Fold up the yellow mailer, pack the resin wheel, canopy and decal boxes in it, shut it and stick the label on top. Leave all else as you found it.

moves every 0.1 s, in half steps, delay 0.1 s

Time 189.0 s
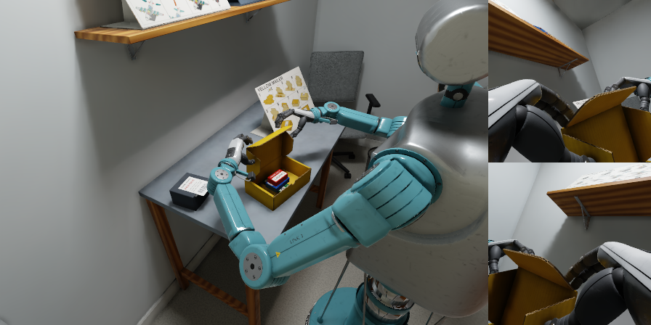C537 R532635476431555454432428516056t515507625i521579626m505578625e644635464 L497635442549555567513572431055t515492624i521422626m504422625e504638330

Rt501506500 Lt501494500
Rt501506500 Lt501494500
Rt501506500 Lt501497500i500501500
Rt502506500 Lt501493499i500505499m500502499
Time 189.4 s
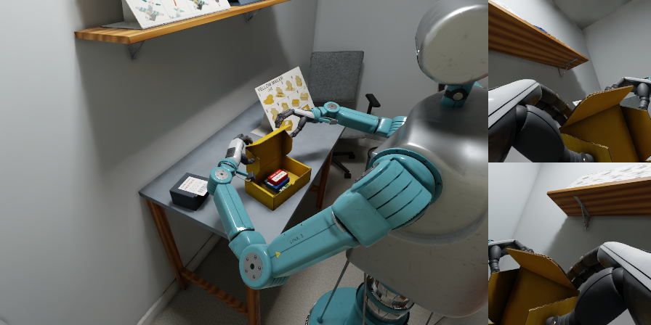C537 R532635476431555454432428516051t514512624i521579626m505578625e644635464 L497635442549555567513572431051t515487624i521421626m504422625e504638330

R500500498t501504500i500498500m500499500 L502500500
R511504488505496507500i500497500 L512504490507506506500i500506500m500503500
R526510475513492517500t501512499i500491499m500496499 L525512477518512512500t501495500i500505500
R533514468518486524500t502519497i500488498m500493499 L533516468525514515500t501495500i500505499m500502500
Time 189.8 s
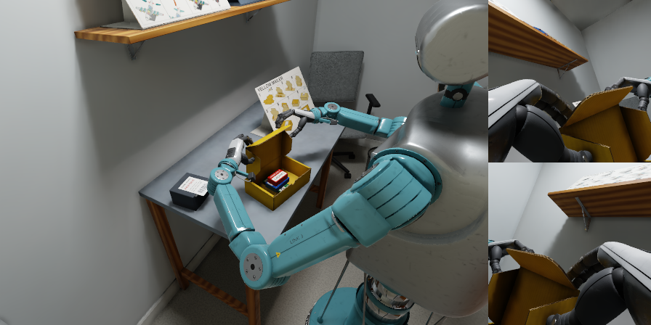C537 R534636474430554454435425513048t514514624i521577626m505577625e646638462 L499635441550554568509574434045t515484624i521424625m504425625e506640329

R535520466519484528500t501511498i500492498m500496499 L536522464529516518500i500505499m500502500
R533526468518482530500t500503500i500494499m500497500 L531526466531520518500t500499500i500501500m500501500
R531530468520480531500t500498501e493520474 L529528467531522518500t500501500i500500501m500499500
R529534469521478529500t500499501e487512483 L528532471531522520500
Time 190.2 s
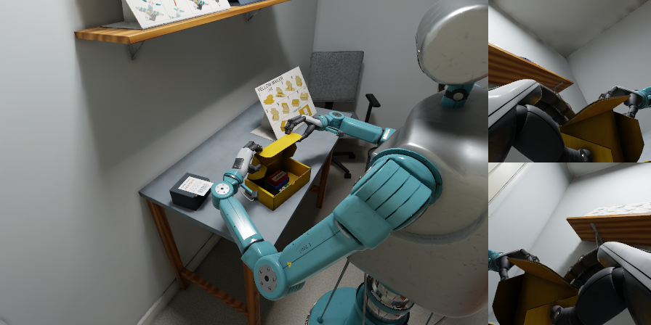C537 R541639467424545452452413494034t515524623i521574625m505572624e646644454 L506639433552546572491587452043t515483624i522424625m504426625e514646329

R526536473522476525500m500499500 L528534473529522520500i500501500
R524540474524474523500t500499500 L526538475526524522500
R521542478524474521500i500497500 L521540478524526523500t501499500
R518538481523478507500i500499500 L516534481510524522500
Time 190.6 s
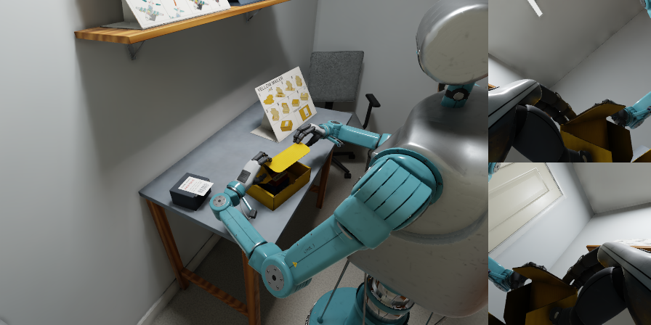C537 R547646461425539446472408472034t515523624i521573625m505571625e641645453 L512647427558539572471592474045t514484624i522424626m504425625e516647333

R515530487523480488500i500501500m500501500 L514528482489520522500
R515524489522482474500m500502500 L511522484477516524500t501498500
R514520491520486469500t500499500i500501500m500503500 L509518486471514525500i499502500
R512518492523488468500t500498500i500502500m500503500 L507518487469514524500
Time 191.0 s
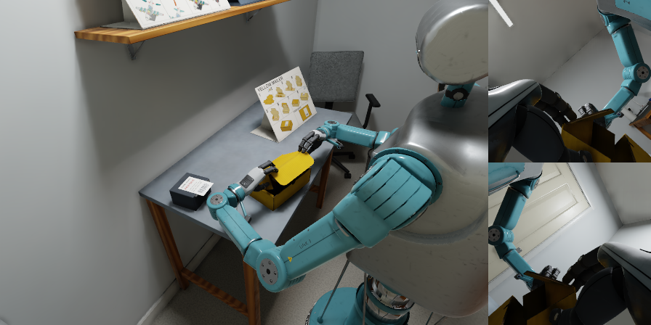C537 R551653458437554444469417454037t514522624i522575625m504573625e642641457 L515653423559554560452583472045t515484624i522424626m504425625e511644332

R510518492523488468500 L506518489471512523500m500501500e464474495
R507512495515492478500 L504512493480508516500
R502502500508496491500t501498500i500499500 L500504498i500501499
R495482505509504494500 L495482505494496509500i501500500
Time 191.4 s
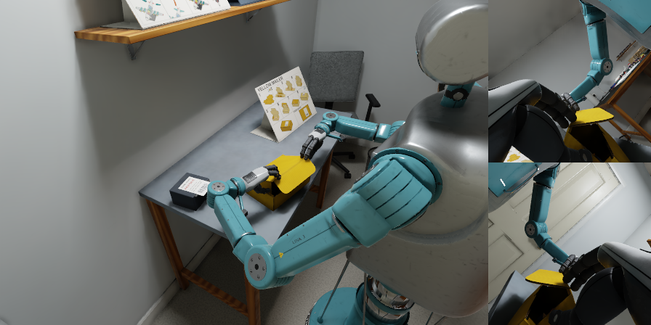C537 R554657456452571448459430442041t514520624i522577625m504575625e643638461 L516656420554571545439570463043t515482624i521425626m504424625e506640331

R490460510518512491500 L490460510492488519500
R487446514522516492500t500499500m500501500 L487446514493484523500i500499500m500502500
R487444514522516492500e519468528 L487444514493484523500m500501500
R487446516522514492500 L485446515493486523500m500499500
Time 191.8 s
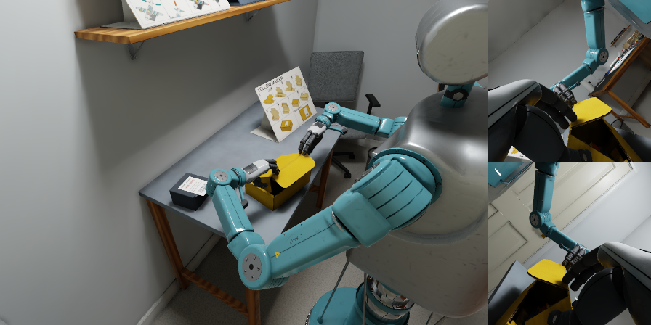C537 R552650459453579460451440437042t515519624i522576625m504575625e646635464 L514650422542579544434561455042t515482624i522425626m504426625e503637329

R487448516520514492500i499501500 L484448519493486523500t500501500i500499500
R491458506511524488500 L480466551489488524500t500506500i500493500m500493500
R497474493499538484500t500499501m500500501 L474490591482492527500t500512500i500487500m500487500
R501486486491546484500 L478524610480492531500t500516500i500484500m500483500
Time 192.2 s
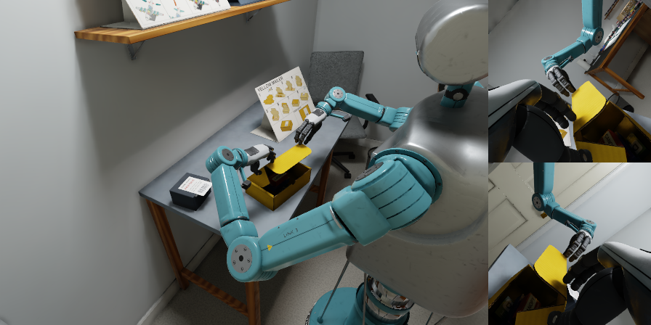C537 R549639462456587478438453437043t515518624i521576625m504576625e648628470 L509640428523588542430545444046t515484624i521423625m504424625e497630333

R499488484489548485500t500499500 L486552607479492534500
R495488483489548484500 L495572597479492534500m500494500
R491492482487548483500 L502582592479492533500
R489494484487548485500 L504576580484492527500
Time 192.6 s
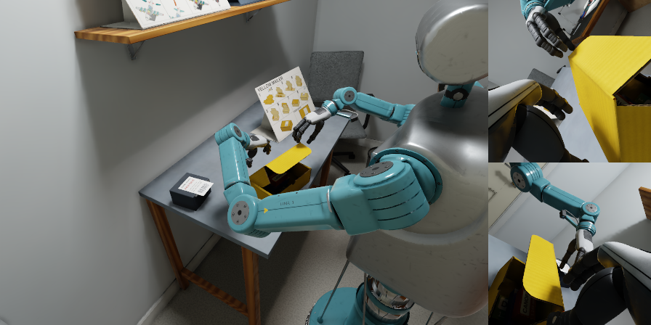C537 R549637459461591487415459466044t515517624i521576625m504576626e655625471 L504650450499596528426518435077t515499624i521407625m504407625e498623356

R487494485489548484500 L505560564488494520500
R485494485489548484500 L506548540493496513500
R483496484489548484500 L508542520
R481500484489548484500 L508540510
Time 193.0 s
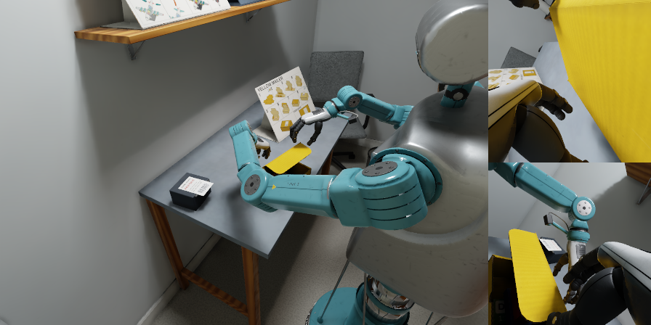C537 R547636456469595491405469501045t515517624i521576625m504576626e650627470 L505663464484597517428500431078t515500624i521407625m504407625e506619371

R479500483489548484500 L509536506
R479498483489548484500 L507524504
R479500483489548484500
R477502481489548482500
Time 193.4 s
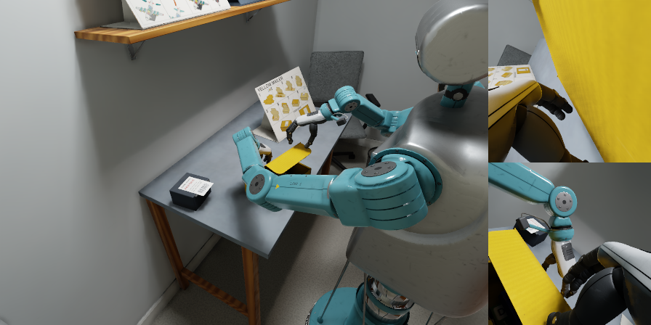C537 R543636452478597493409482537045t515517624i521576625m504576626e635630468 L506670465483597518428500431078t515500624i521407625m504407625e509621373

R475502481491546482500
R477500483493540484500
R482500486492532488500
R490500490495520493500
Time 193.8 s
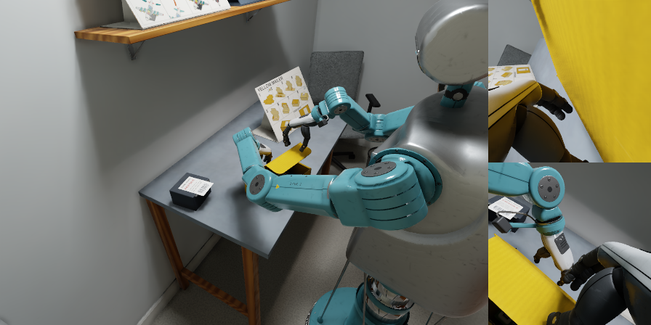C537 R538636448488599491427498569045t515517624i521576625m504576626e615630461 L506670465483597518428500431078t515500624i521407625m504407625e509621373

hold
hold
hold
R497518504 L503500496
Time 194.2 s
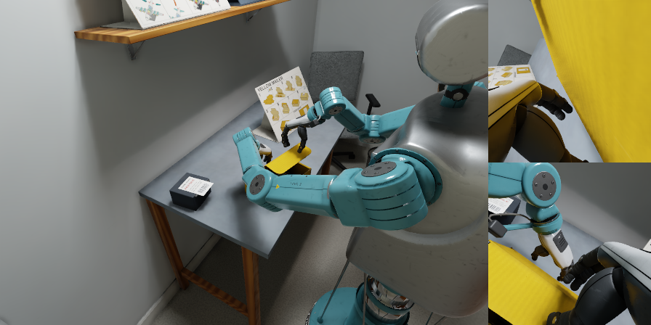C537 R537636447490599490432500573045t515517624i521576625m504576626e613630460 L506670465483597518428500431078t515500624i521407625m504407625e509621373

R495534505 L507500493
R498532502509500508500 L508502489
R503522496519500518500 L508502489
R508518491524500523500
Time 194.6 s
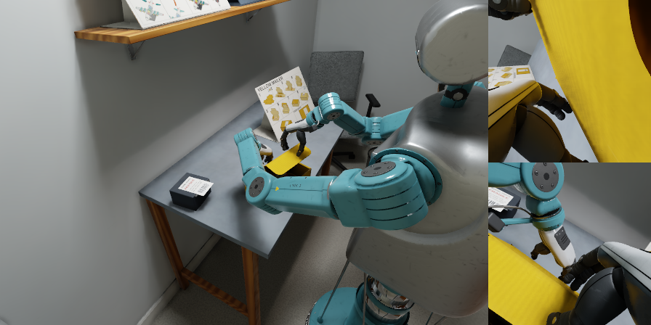C537 R536641448486599495432494573045t515517624i521576625m504576626e618633460 L508670464483597518428500431078t515500624i521407625m504407625e508623371

R510518490524500523500t500501500 L502500498
R510520492526500524500
R507522493526500524500
R503522496526498524500t500502500
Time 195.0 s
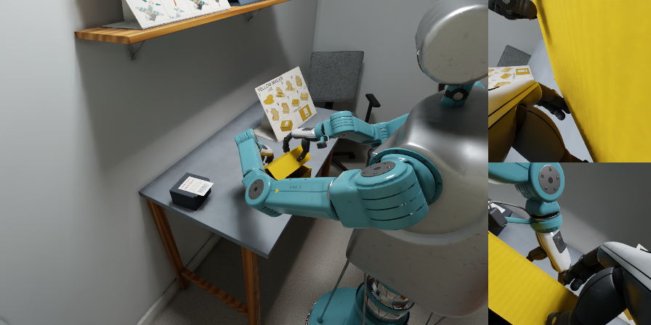C537 R537645447471595511434472570045t515516624i521576625m504576626e625637459 L508670463483597518428500431078t515500624i521407625m504407625e508623370

R500524500524498523500e539512498
R500530502518500520500
R500538502515500515500 Li501500500
R505542497516500513500
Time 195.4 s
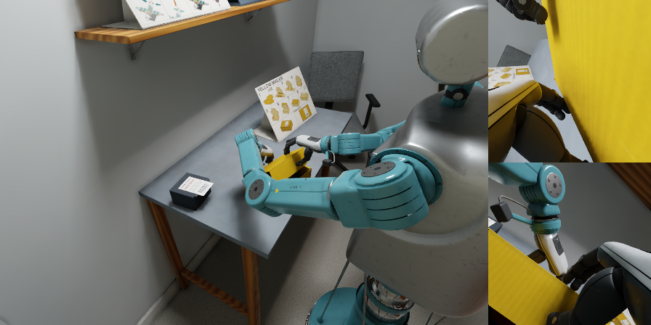C537 R537650447455585526441449563045t515517624i521576625m504576626e634641457 L508670463483597518428500431078t515500624i521407625m504407625e508623370

R508542491516500513500
R508542491505500505500
R505540495496500497500
R502526500495502495500t500502501 Li502500500
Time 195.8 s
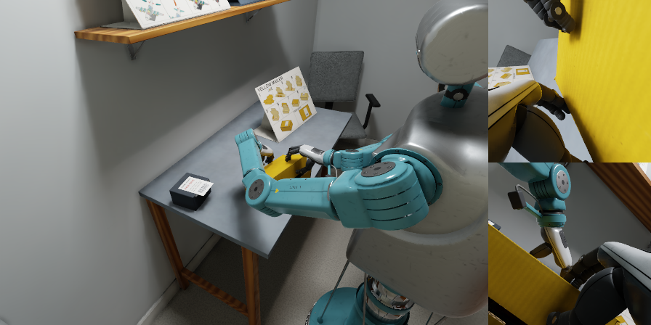C537 R539658445450581532444442559045t515517624i521576625m504577626e639644454 L508670463483597518428500431078t515500624i521407625m504407625e508623371

Re499496504
hold
R499504504500500500500 Li501499500
Rt500504499m499499499
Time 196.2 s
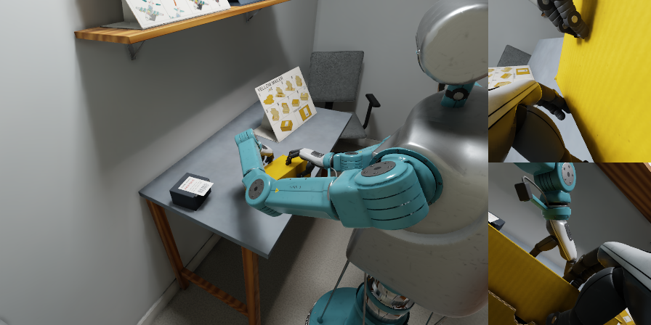C537 R539660445452582531443444560047t515516625i521577625m504577626e639644454 L508670463483597518428500431078t515500624i521407625m504407625e508623371

hold
R499502504498500498500t500503499i500501500m499500499
R500504500492502490500
R501506496484504480500t500501499i501503500m500501500
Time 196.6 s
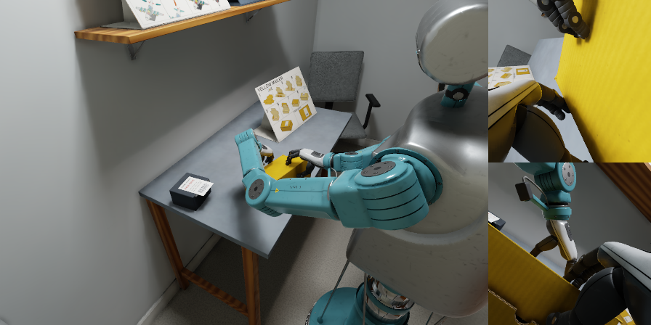C537 R539660444452583530442445560047t515516625i521577625m504578625e638643454 L508670463483597518428500431078t515500624i521407625m504407625e508623371

R501506494480504476500i501503500
R502508492479502473500t500498500i500504500m501501501
R504512491482502476500t500496500m501501500
R504516491486502479500t500495500m501501500
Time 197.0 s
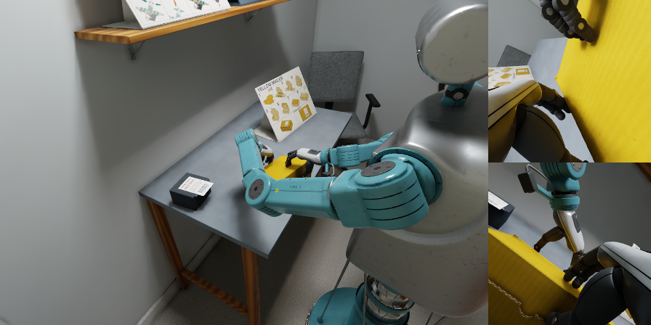C537 R540661443466592520436462567050t515516624i521581625m504582625e634643454 L508670463483597518428500431078t515500624i522407625m504407625e508623371

R504520491490502480500t500495500i500502500m500502500
R504524493492502480500e480498498
R503524495493502484500t500497500i500502500e486498499
R503522496494502491500e494502499
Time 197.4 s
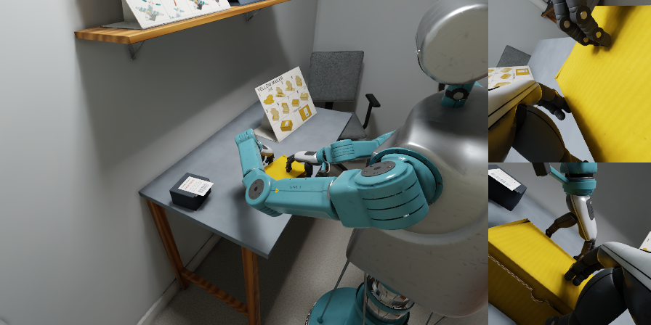C537 R542666441481597513433477571059t515511624i521583625m504587625e629643452 L508670463483597518428500431078t515500624i522406625m504407625e508623370

R502514498497500495500m500497500 Li499500500
hold
hold
R500496500t500502500i500498500 L498496502t500497500i500503500m500502500
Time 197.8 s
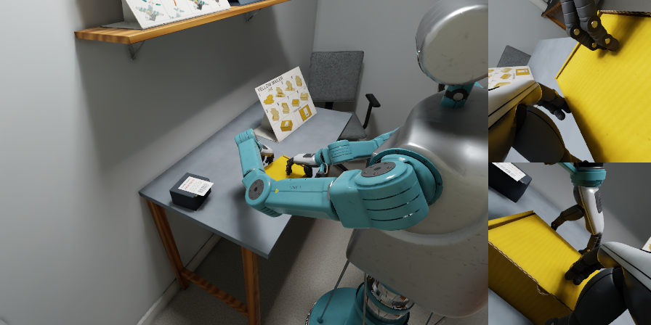C537 R542668440485598511432481571062t515509624i521584625m504588625e628643452 L508670463483597518428500431078t515500624i521406625m504407625e508623370

R502484502t500505500i500495500m500495500 L497492504t500493500i500504500
R501472504i500496500m500495500 L495490505t500496500i500502500m500502500
R504466509t500505500i500495500m500495500 L497490505t500495500i500505500m500505500
R512456521i500497500m500495500 L497490505i500505500m500505500
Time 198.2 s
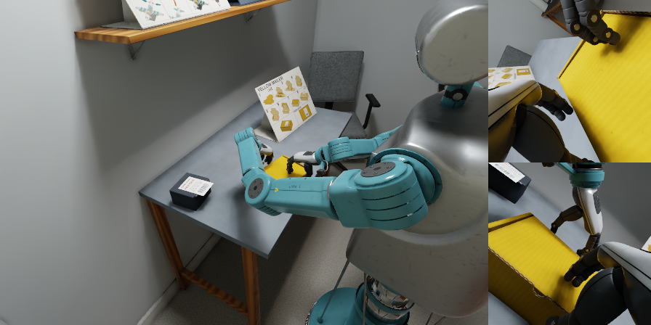C537 R542664441485598511432482571053t515513624i521580625m504582625e627642453 L507669464483597518428500431071t515495624i521410625m504409625e508622371

R520446531t500503500m500499500 L496486501t500496500i500502500m500501500
R523442535t501514499i500491499m500496500 L491462486t500487500i500506500m500503500
R522448535t500503500i500497500m500496500 L482440466t500500501i500501500m500502500
R512466521t500509499i500493499m500495499 L474438438t500503500
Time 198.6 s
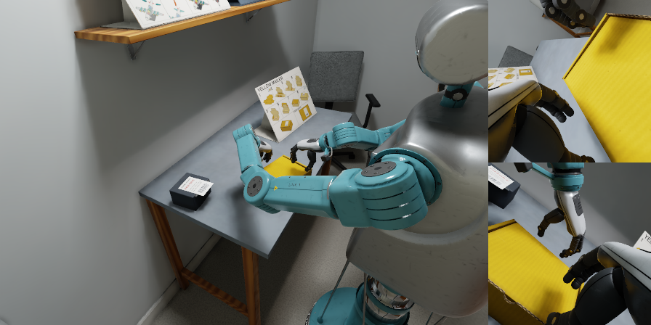C537 R546654446485598510432482571043t515519624i521575625m504579625e629639457 L506664463483597518428500431060t515489624i521414625m504413625e506621371

Rt499496500i500502500m500499500e500490510 L466448416e448498422
Rt500496501 L461454402e448496412
Ri500504501 L463460403498498500500t500497500i500503500m500503500
L474478436494480507500t500491500i500509500m500508500
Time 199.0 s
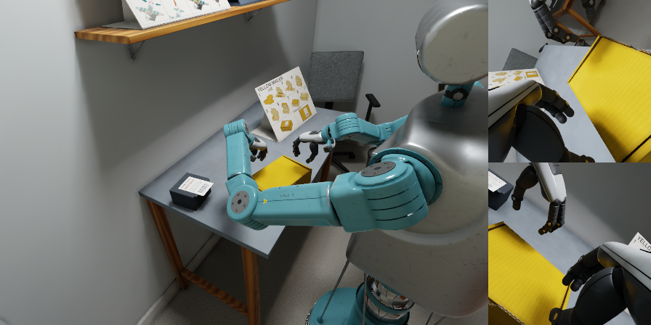C537 R548650449485598511432482571038t515521624i521573625m504575625e629637460 L499652447482597518428500431062t515492624i521415625m504414625e496620355

Rt500499500 L483496472493460515500t500488500i500512500m500512500
L487504491496452520500t500493500i500507500m500508500
L485504493498450522500t500492499i500505499m500502499
L484504491499450524500t500501500i500502500m500501500
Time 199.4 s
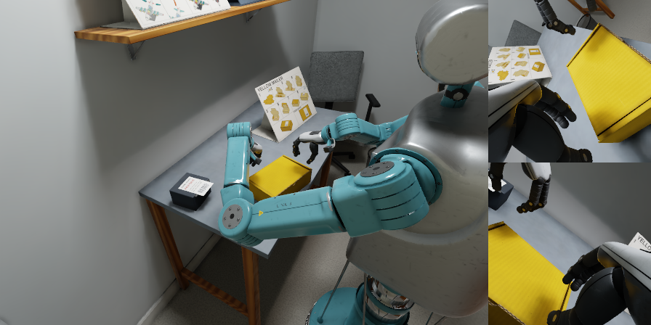C537 R548650449485598511432482571042t515519624i521575626m504575625e629637460 L494649438470595510447492416041t515481624i521425625m504425625e492620346

L484504491503452525500t500498500i500503500m500503500
L482504490507454528500t501492499i500505500m500503500
L480506488509454528500t502477494i500514496m500507498
L476504487514456529500t500499500i500501500m500501500
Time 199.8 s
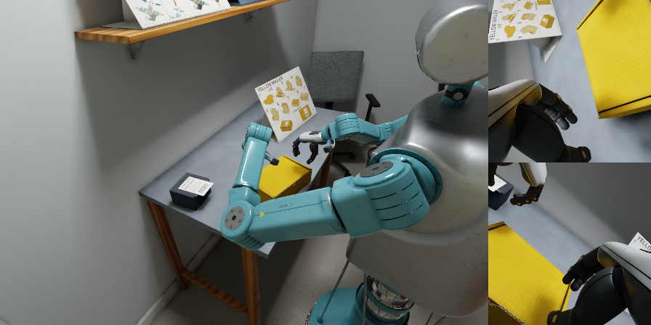C537 R548650449485598511432482571042t515519624i521575626m504575625e629637460 L490650435451587497482487403034t515477624i521430625m504428625e494622346

L474506487518460530500t499508502i500495501
L473506484524464531500
L469508480531468531500
L464506476540474526500
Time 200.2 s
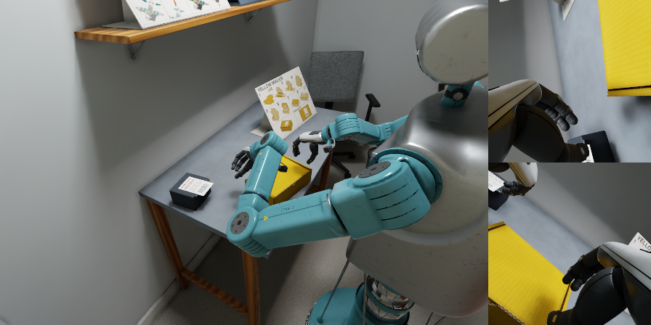C537 R548650449485598511432482571042t515519624i521575626m504575625e629637460 L483651431434574491517504402032t515477624i521430625m504429625e498629343

L462506474547482522500
L464506474550492514500
L464506474552498506500
L466504475554504497500e502504421
